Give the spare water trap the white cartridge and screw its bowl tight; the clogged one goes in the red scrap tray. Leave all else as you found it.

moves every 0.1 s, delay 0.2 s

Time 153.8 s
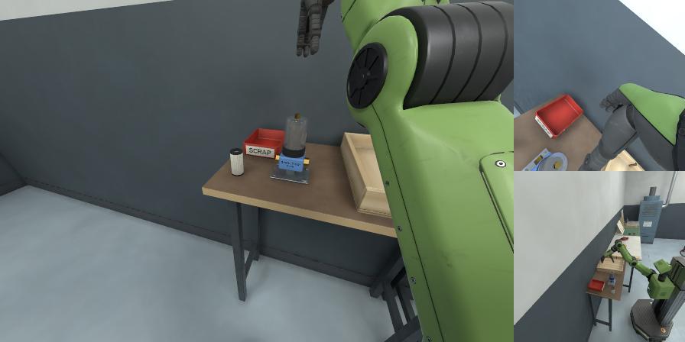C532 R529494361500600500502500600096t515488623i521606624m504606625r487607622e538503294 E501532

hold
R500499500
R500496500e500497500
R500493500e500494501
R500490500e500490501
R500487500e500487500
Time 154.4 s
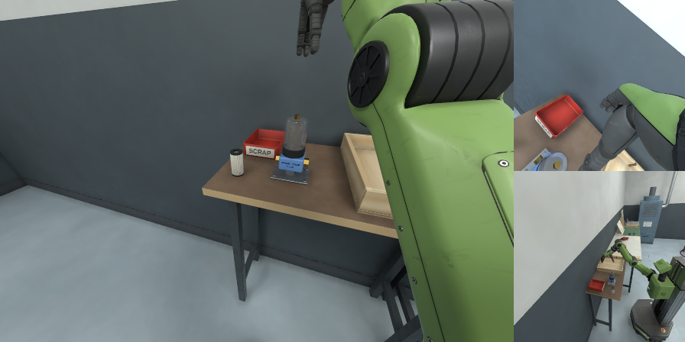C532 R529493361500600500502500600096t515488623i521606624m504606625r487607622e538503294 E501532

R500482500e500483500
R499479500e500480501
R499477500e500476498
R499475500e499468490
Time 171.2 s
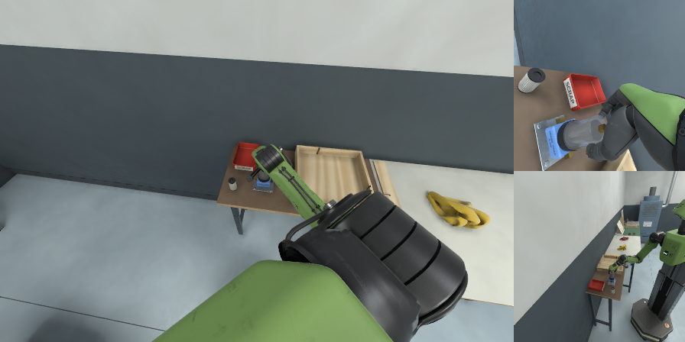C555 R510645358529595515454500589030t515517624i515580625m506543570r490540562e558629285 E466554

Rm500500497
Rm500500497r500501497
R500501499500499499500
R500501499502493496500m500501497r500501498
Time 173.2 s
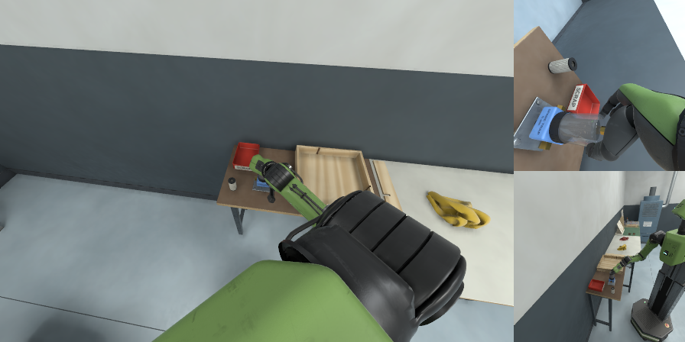C555 R510645358532574559413499549031t515517624i515581626m506545563r490544555e569627274 E466554

R506500487499500499500t501496500i500501500
R502499484498499500500t500495500i501499500
R499499481498499500500t500492500i502497501m500499505r500498504
R495500482498499501500i502495501m500498507r500497506
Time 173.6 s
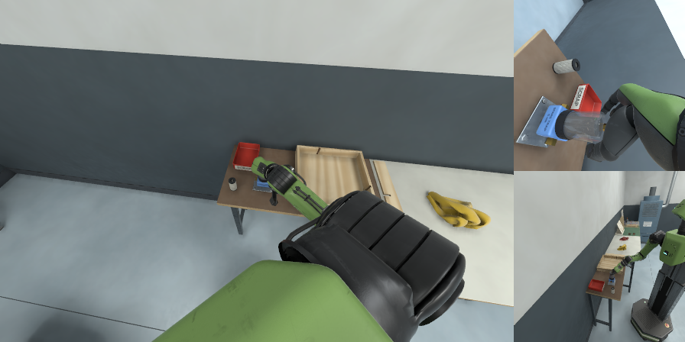C555 R512645354532575558413500548038t516515624i514592625m506545563r490544555e573626272 E466554

R479500498499499503500i501494500m500498508r500497507
R466499517500499503500i500497500m500500506r500499506
R479499529501501501500t499500500i499498500m500501504r500500504
R503500531503503498500
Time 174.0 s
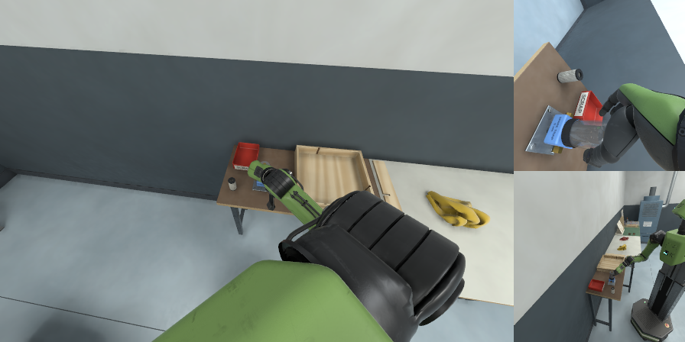C555 R506645352529577557412499547041t516508624i516587625m506543571r490540562e568628269 E466554

R517501533504503497500m500500501r500500501
R519502534504503498500t495509501m500500501
R527502515503502497500t495512501
R533501489501501496500t497510500
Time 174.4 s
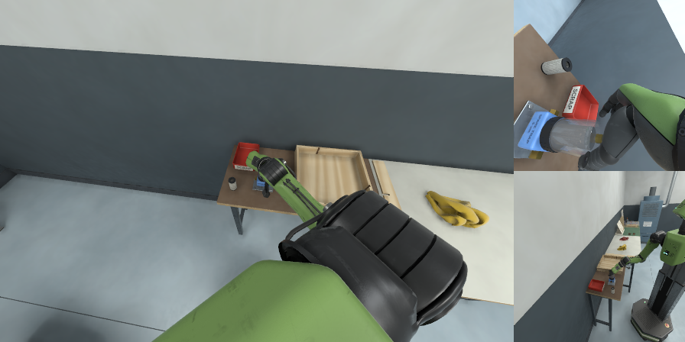C555 R507645365534574558414500551049t518500624i515585626m506544574r490540565e562629278 E466554

R518498471499499499500t499503500
R495497467497498502500t500499500
R484499466496497503500t501497500
R481500467496497503500i503488501
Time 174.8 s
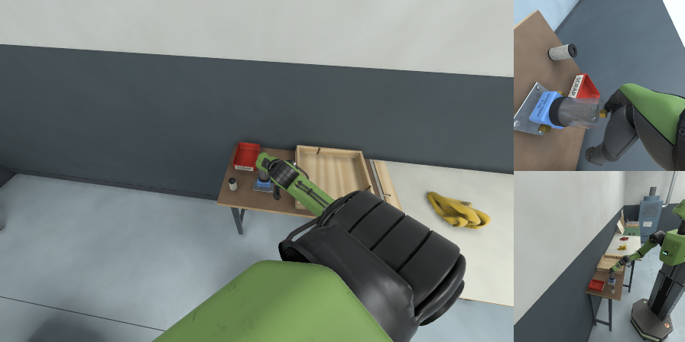C555 R516645359536573558414501551042t514511624i513593625m506544574r490540566e576623277 E466554

R472500486497497503500i503485501
R465500510499498504500i502489500
R480501527501500502500i500499500
R504501532503503498500i499503500
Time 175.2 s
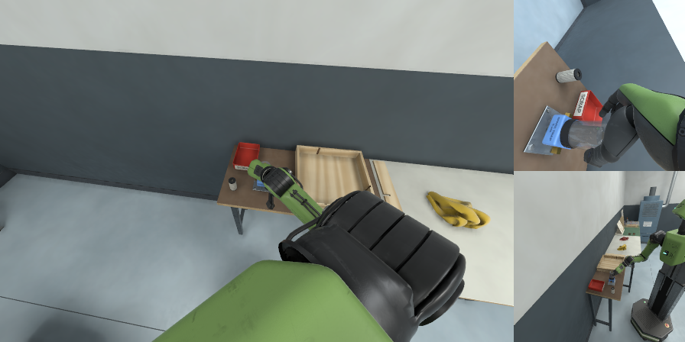C555 R506645352530577556412499548040t515508624i516583625m506544574r490540566e568629270 E466554

R517501534504504497500
R518502533504503497500t496510500
R526502513503503497500t496513500
R533501488501502497500t498510500
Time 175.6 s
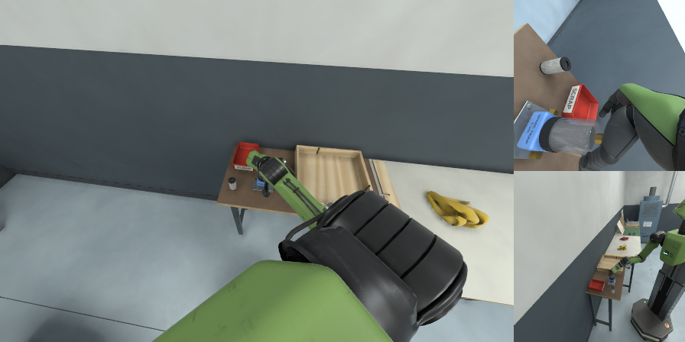C555 R507645365534575557414499552049t516500624i515585625m506544574r490540566e562629278 E466554

R518499471499499499500t500502500
R495497467497497502500t501498500
R483499466496497503500
R480499466496497503500i503487502
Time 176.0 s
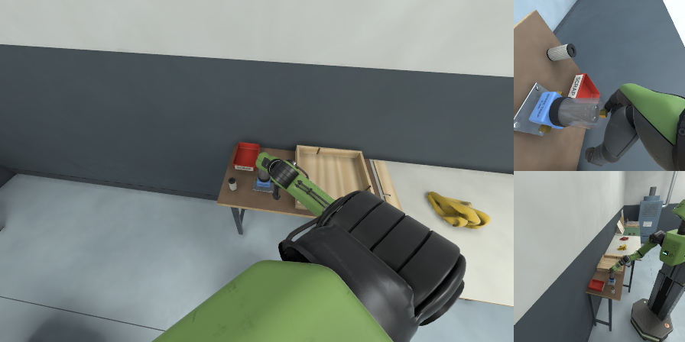C555 R516645359536574557415501552043t514511624i513593624m506544574r490540566e576623278 E466554

R472499485497497503500i502485502
R465499510499498504500i501489501
R481500528501500501500i500499500
R504502532503503498500i500503500
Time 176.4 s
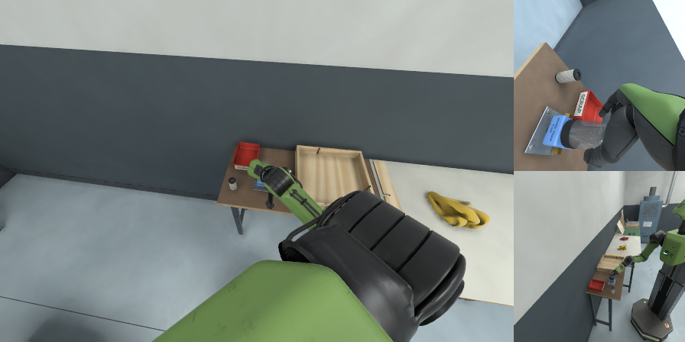C555 R508645351531578555413500549040t515509624i515585626m506544574r490540566e568629270 E466554

R517501533504504497500
R518502533504503498500t494509501
R526502515503502497500t494511501
R533501488501501496500t496510500
